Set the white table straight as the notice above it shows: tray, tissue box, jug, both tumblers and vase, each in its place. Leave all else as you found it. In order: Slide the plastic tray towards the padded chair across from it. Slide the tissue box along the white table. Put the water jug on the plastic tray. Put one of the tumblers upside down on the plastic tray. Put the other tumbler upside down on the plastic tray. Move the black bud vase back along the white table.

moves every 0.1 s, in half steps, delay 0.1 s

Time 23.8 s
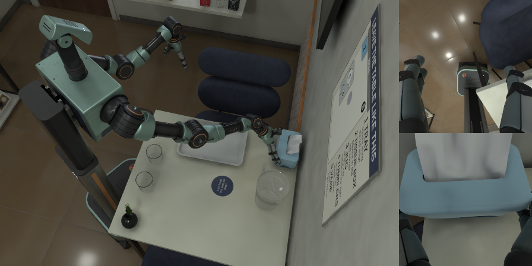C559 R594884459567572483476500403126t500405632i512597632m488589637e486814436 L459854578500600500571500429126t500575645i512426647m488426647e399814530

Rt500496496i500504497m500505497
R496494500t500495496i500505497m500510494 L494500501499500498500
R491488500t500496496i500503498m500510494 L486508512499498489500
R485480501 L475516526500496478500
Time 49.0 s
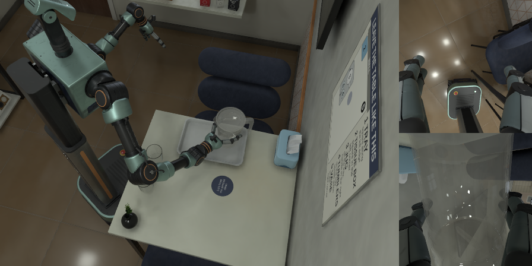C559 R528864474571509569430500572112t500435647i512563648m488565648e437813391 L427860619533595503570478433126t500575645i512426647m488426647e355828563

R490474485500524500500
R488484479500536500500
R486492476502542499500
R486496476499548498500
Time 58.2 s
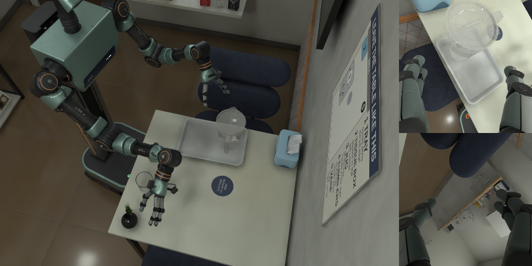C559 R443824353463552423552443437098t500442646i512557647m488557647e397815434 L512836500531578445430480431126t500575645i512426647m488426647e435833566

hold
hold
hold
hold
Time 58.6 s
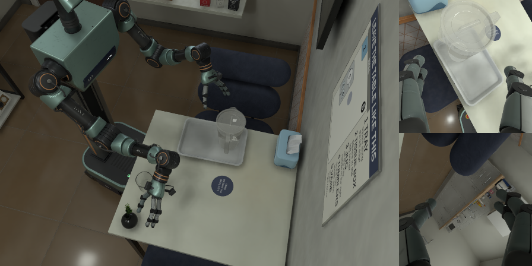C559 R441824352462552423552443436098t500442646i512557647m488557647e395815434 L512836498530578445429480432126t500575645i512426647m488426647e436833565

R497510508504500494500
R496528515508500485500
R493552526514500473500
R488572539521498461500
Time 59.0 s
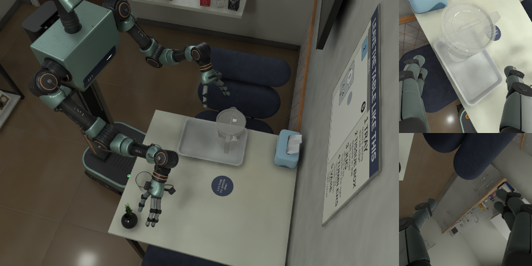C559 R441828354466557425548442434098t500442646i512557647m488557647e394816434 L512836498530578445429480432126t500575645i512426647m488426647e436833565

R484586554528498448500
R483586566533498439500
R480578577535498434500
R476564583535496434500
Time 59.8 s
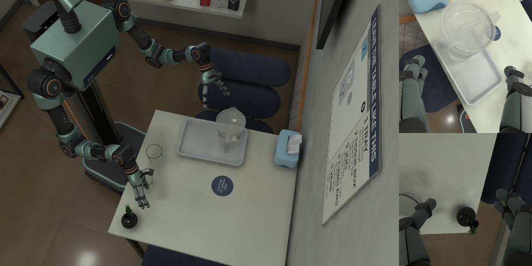C559 R433856387532587462504459409098t500442646i512557647m488557647e351837438 L512836498530578445429479432126t500575645i512426647m488426647e436833565

R448524599552506470500
R451522582548508481500
R463516556537506489500
R476510532524504495500
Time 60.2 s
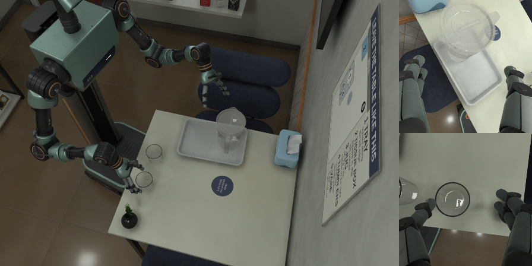C559 R423861407548587491494493400098t500442646i512557647m488557647e323833432 L512836498530578445429480432126t500575645i512426647m488426647e436833565

R489504514
hold
hold
hold
hold
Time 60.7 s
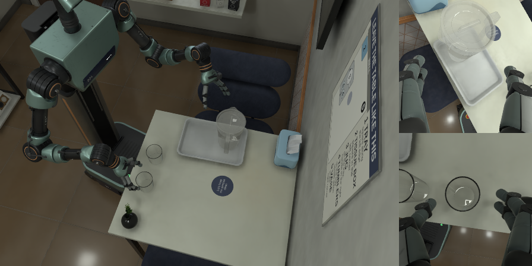C559 R422862410549587497493500400098t500442646i512557647m488557647e317830429 L512836498530578445429480432126t500575645i512426647m488426647e436833565

hold
R499498498
hold
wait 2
R502506504
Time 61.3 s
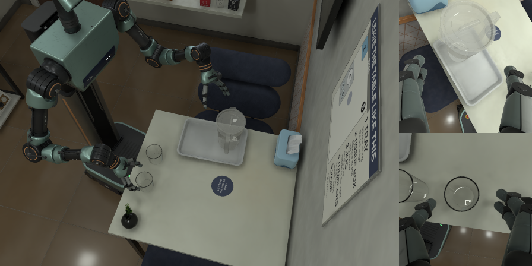C559 R422862409549587496493500400098t500442646i512557647m488557647e317829429 L512836498530578445429480432126t500575645i512426647m488426647e436833565

R504518509
R510532511499500498500
R514546511
R515554508
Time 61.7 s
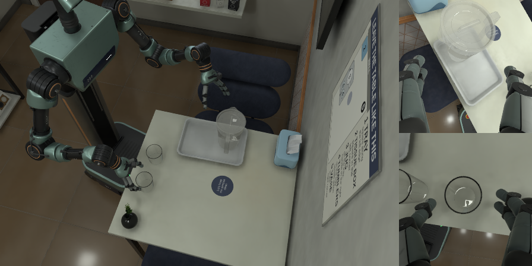C559 R423866410550587496493500400098t500442646i512557647m488557647e319832433 L512836498530578445429480432126t500575645i512426647m488426647e436833565

R515556504t500506500i500496500m500497500
R512546501i500495500m500496500
R507536501i500495500
R504520500i500496500m500496500
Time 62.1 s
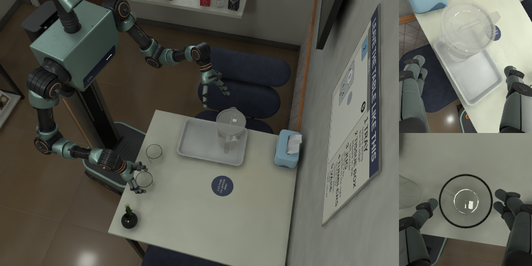C559 R426878411550587496493500400092t500446646i512555646m488555647e324837442 L512836498530578445430480432126t500575645i512426647m488426647e436833565

R502510499
Rt500497500i500499500m500501500
Rt500507500i500492500m500494500
Rt500501500i500496500m500497500
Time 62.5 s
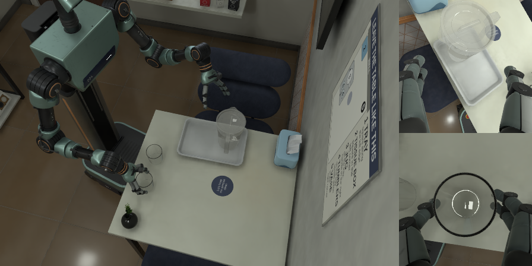C559 R427881411550586496493500400088t500447646i512551646m488552647e325837444 L512836498530578445429480432126t500575645i512426647m488426647e436833565

Rt500510500i500489500m500489500
Rt500509500i500495500m500489500
Rt500509500i500495500m500489500
Rt500497500i500498500m500500499
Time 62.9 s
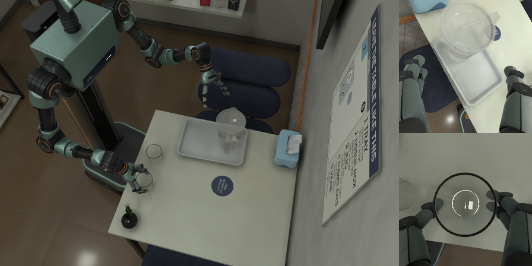C559 R427881411550586496493500400072t500454646i512543646m488544647e325837444 L512836498530578445429480432126t500575645i512426647m488426647e436833565

Rt500511499i500488499m500490499
Rt500526496i500477497m500479497
Rt500536492i500472495m500472495
R499498503
Rt500538490i500469493m500470494
Rm500470493
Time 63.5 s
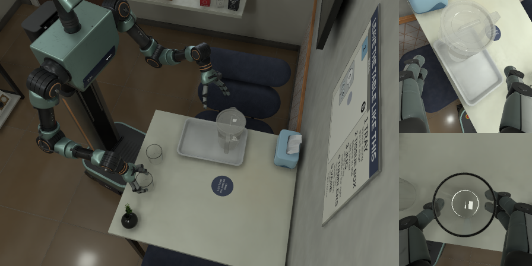C559 R427881411550587496493500400068t500456645i512540646m488541647e325838444 L512836498530578445429480432126t500575645i512426647m488426647e436833565

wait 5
R499496503
hold
hold
hold
R498488501 L496494495496504497500
R498478501502500499500 L493490486492510493500t500496500i500504500m500504500
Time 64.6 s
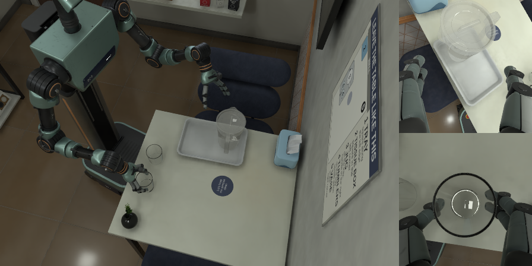C559 R427881411550587496493500400068t500456645i512540646m488541647e325838444 L512836498530578445430480432126t500575645i512426647m488426647e436833565

R506464504505502496500 L486486471483520488500t500488500i500512500m500512500
R519454506512502492500 L481480460477526485500t500488500i500512500m500512500
R539452512523502484500 L473474453470532479500t500490500i500511500m500511500
R560454518535502476500 L466470450466536476500t500493500i500504500m500504500
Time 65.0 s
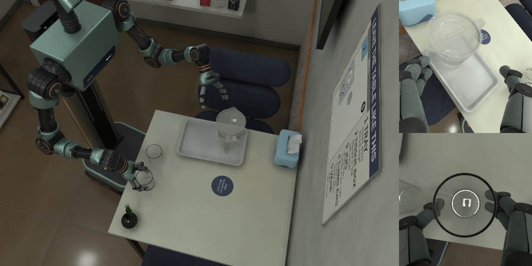C559 R429875412552585499492504400068t500456645i512540646m488541647e325837441 L509833492528569434420479444111t500565646i512437647m488437647e434834566

R575460526548502470500 L460472450464538476500t500495500i500504500m500504500
R581462534553500467500 L457476458463538478500t500499500i500500499m500500499
R581462543558498467500 L451480468461538479500t500496502i500508501m500508501
R573460553558496469500 L447486477460536482500t500501500i500502500m500502500
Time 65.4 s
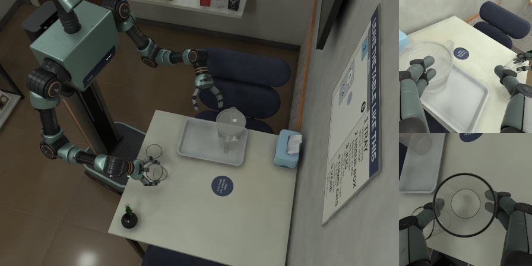C559 R447865419570567527496541409068t500456645i512540646m488541647e335837436 L500827480515543411404484476099t500558646i512442647m488442647e429836570

R561458566562492472500 L442496486461536484500t500494500i500507501m500507501
R548460575561488475500 L439502494461536484500t500479499i500516500m500516500
R532458580562484476500 L435508503461536484500t500499500i500501500m500501500
R522456585563484478500 L429512510459536484500t500506499i500494499m500494499
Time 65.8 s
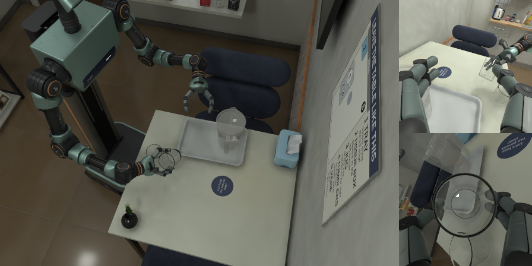C559 R458858431576539551510572431068t500456645i512540646m488541647e343838439 L489826477497519402400492501083t500551647i512450647m488450647e425837572

R507454583563482483500 L428514517459532484500
R498452579564480484500 L426512521455530482500
R487450569564480484500 L427508524453524481500
R481452556560482486500 L434504524451516482500
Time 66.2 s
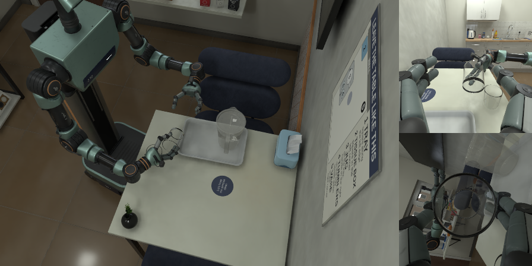C559 R461848448571500570527592472067t500456645i512540646m488541647e350840446 L474828480475491404403508525094t500556646i512445647m488445647e419839574

R475456545555484489500 L442502522454510483500
R476460536548486490500 L452500519459506484500
R480472523534490492500 L467498514472502489500
R488482512522494494500 L479498508483500493500
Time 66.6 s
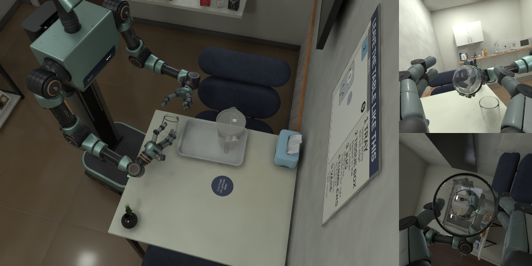C559 R456838458562466571536592513067t500456645i512540646m488541646e352841454 L462828485464465413408528527095t500556646i512445647m488445647e412841572

R494490505510496497500 L488498503
hold
hold
hold
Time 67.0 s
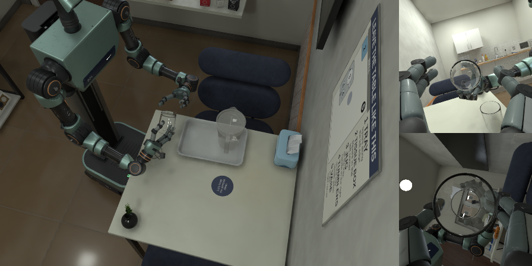C559 R455836460559458569538590523067t500456645i512540646m488541646e353841456 L459828486463460416409533524095t500556646i512445647m488445647e411841571

L498500492498502501500
L495504480
L493510463496502502500
L491514451496502502500t500495500i500505500m500505500
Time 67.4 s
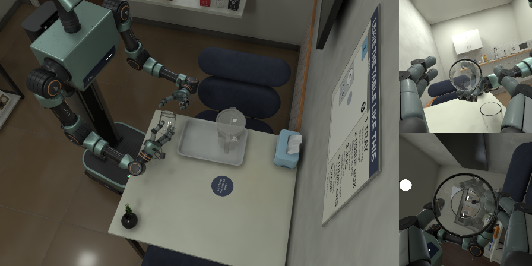C559 R455836460559458569538590523067t500456645i512540646m488541646e353841456 L459829483463459417409533525095t500556646i512445647m488445647e411841569

L490516443t500494500
L489514445i500505500m500505500
L491510458t500492500i500506500m500506500
L494506474t500501500i500502500m500502500
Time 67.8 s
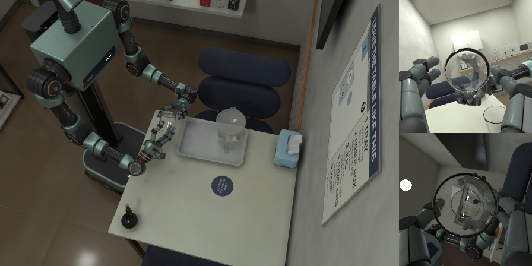C559 R455836459559458569538590523067t500456645i512540646m488541646e353841456 L457833471462457418409532525082t500550646i512450646m488450646e411840556

L497502488t500495500i500507500m500507500
Lt500502500i500499500m500499500
hold
Lt500499500i500504500m500504500
Lt500489500i500512500m500512500
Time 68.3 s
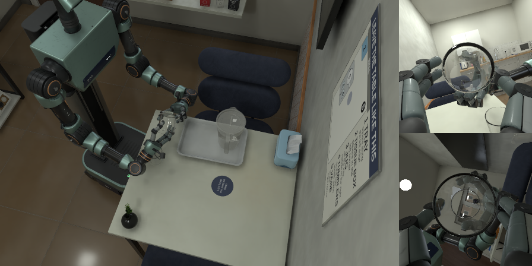C559 R455836460559458569538590523067t500456645i512540646m488541646e353841456 L457833469462457418409532525080t500549646i512452647m488452647e411840555

Lt500488500i500512500m500512500
Lt500501500i500500501m500500501
L498498501t500492499i500504500m500505500
Lt500477496i500515498m500517498
Lt500464491i500526494m500527494
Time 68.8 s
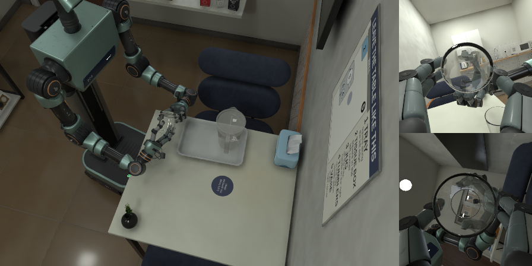C559 R455836460559458569538590523067t500456645i512540646m488541647e353841456 L457833469462457418409532525067t500544646i512461647m488459647e411840555

Lt500465491i500525494m500527494
Lt500462489i500529493m500531493
hold
Lt500462489
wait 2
R497498499t500519497i500484497m500484498 L499498503
Rt500499500i500499500m500499500
Rt500498500i500501500m500501500 L500498504
Rt500497500i500502500m500502500
Rt500497500i500503500m500503500
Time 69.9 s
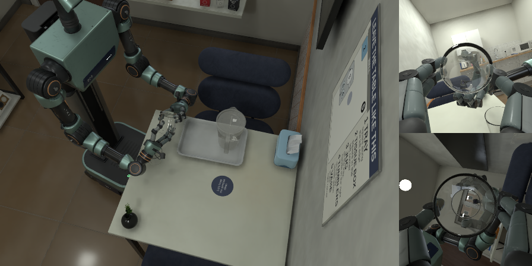C559 R455836459559458569538590523071t500454645i512542646m488543647e353841456 L457833469462457418409532525064t500542645i512462647m488460647e411840555

R497500499t500493500i500508500m500507500
R496502491i500511500m500509500
R493504477i500507500m500506500
R491508455497502499500m500502500 L499494507
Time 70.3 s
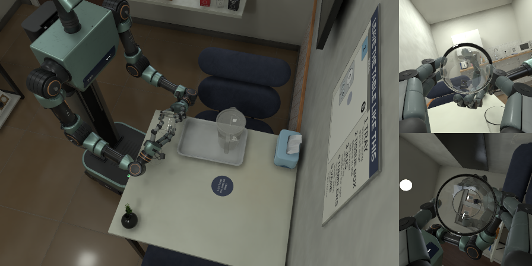C559 R455836458559458569538590523084t500448645i512549647m488550647e353841455 L457833470462457418409532525064t500542645i512462647m488460647e412840556

R489508436495502498500 L504494518504502498500
R487492419481508494500 L518498523517502498500
R488470412468514489500 L536506518532502498500
R489452419459516484500 L551516500547500495500
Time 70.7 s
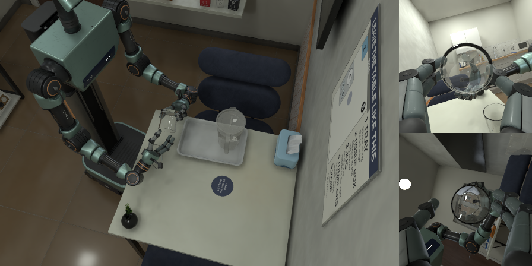C559 R453837446560461570540590516088t500447645i512552647m488552647e352839445 L459833472461462416409531527064t500542645i512462647m488460647e413840559

R490446434459516484500 L562526476558498492500
R493462459472512489500 L566534457562494490500
R497480481486506494500 L567542450564490489500
R498492496 L560556455562486490500
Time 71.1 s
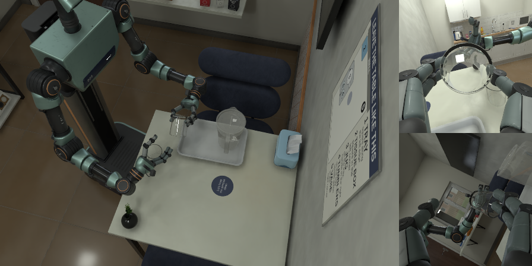C559 R451829432564474572549586488089t500447645i512552647m488552647e347836432 L471840468461499408410523537064t500542645i512462647m488460647e423838559

R498494501 L554568465563482492500
L543578483562480494500
L538580499559480498500
L528582517553480499500
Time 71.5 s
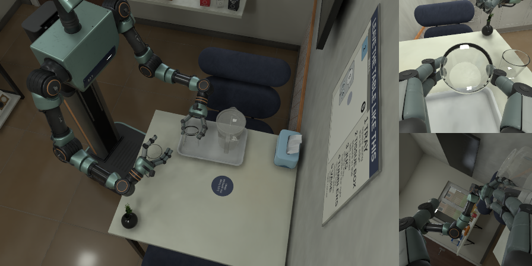C559 R451828431564475572550586486089t500447645i512552647m488552647e347835431 L485858460474547415406510534064t500542645i512462647m488460647e430833547

L521574525545480500500
L512562525533484499500
L508550521522490500500
L502538513512496501500
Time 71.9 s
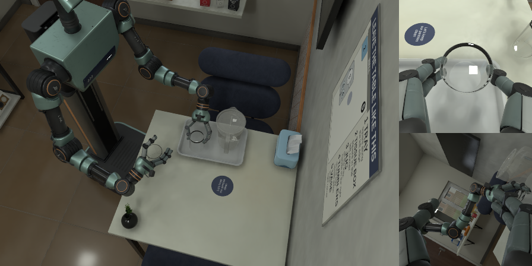C559 R451828431564475572550586486089t500447645i512552647m488552647e347835431 L489874465484569430403501523064t500542645i512462647m488460647e429832545

L500530509504498500500
L499518503
L499510503
hold
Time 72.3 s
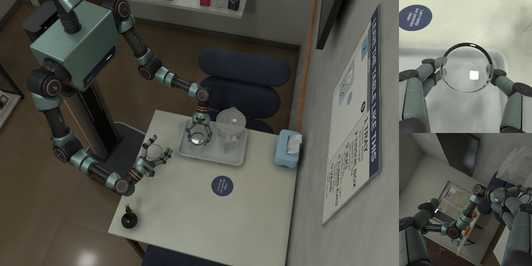C559 R451828431564475572550586486089t500447645i512552647m488552647e347835431 L490879466485571432402500522064t500542645i512462646m488460647e430832545

hold
hold
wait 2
R501500502
hold
